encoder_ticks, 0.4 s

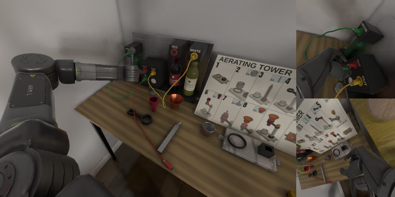R joints 132 80 -121 110 -59 60 -96, 434 -264 1051, -7 91 -42, 63 -28 -72, 17, tips 15 24 125, 15 70 125, 6 43 74, -10 41 66, -22 39 60. L joints 110 66 -122 101 -149 63 -1, 600 464 967, 87 -10 -48, 3 -97 26, 18, tips 15 -24 124, 15 -71 125, 6 -43 74, -10 -41 64, -21 -39 59. Torso joints 262. Base. Head 34 40. Camera 95 48 1357, 59 43 -68, 56 -83 -4
3549,2956,666,3297,1372,2731,952,17,15,24,125,15,70,125,6,43,74,-10,41,66,-22,39,60,3296,2804,661,3200,354,2766,2040,18,15,-24,124,15,-71,125,6,-43,74,-10,-41,64,-21,-39,59,262,0,0,2048,2438,2501

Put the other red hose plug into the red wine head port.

3549,2955,666,3297,1372,2731,952,17,15,25,125,15,70,125,6,44,74,-10,41,65,-22,39,60,3332,2836,678,3247,378,2804,2001,17,15,-24,124,15,-69,125,6,-44,75,-10,-40,65,-21,-40,59,262,0,0,2048,2437,2501
